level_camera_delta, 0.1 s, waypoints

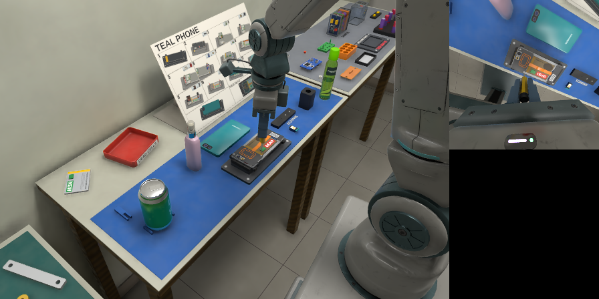R 88 501 630, 0 100 0, 17 0 99, 14. Base. Camera 1359, 0 67 75, 100 0 0

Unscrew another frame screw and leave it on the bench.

R501500500500537500486 B500500500
